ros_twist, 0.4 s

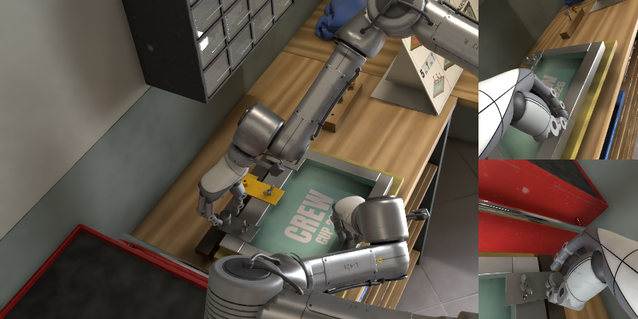R 711 -17 900, 0 -1 -100, 64 77 -1, 27, tips 15 29 134, 26 72 135, 7 72 135, -11 43 71. L 436 -84 878, 1 -1 -100, -75 67 -1, 0, tips 18 -45 132, 24 -56 134, 6 -58 134, -11 -61 131. Base. Camera 222 631 1926, 38 -57 -73, -89 -45 -11

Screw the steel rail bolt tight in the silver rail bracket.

right_twist: {linear: {x: 0.001, y: 0.000, z: 0.000}, angular: {x: 0.00, y: -0.01, z: 0.69}}
right_gripper: {position: 0.026}
right_thumb: {thumb_x: 0.000, thumb_y: 0.000, thumb_z: 0.000}
right_index: {index_x: 0.000, index_y: 0.000, index_z: 0.000}
right_middle: {middle_x: 0.000, middle_y: 0.000, middle_z: 0.000}
right_ring: {ring_x: 0.000, ring_y: 0.000, ring_z: 0.000}
left_twist: {linear: {x: 0.000, y: 0.000, z: 0.000}, angular: {x: 0.00, y: 0.00, z: 0.00}}
left_gripper: {position: 0.001}
left_thumb: {thumb_x: 0.000, thumb_y: 0.004, thumb_z: -0.002}
left_index: {index_x: 0.000, index_y: 0.000, index_z: 0.000}
left_middle: {middle_x: 0.000, middle_y: 0.000, middle_z: 0.000}
left_ring: {ring_x: 0.000, ring_y: 0.000, ring_z: 0.000}
cmd_vel: {linear: {x: 0.000, y: 0.000}, angular: {z: 0.000}}
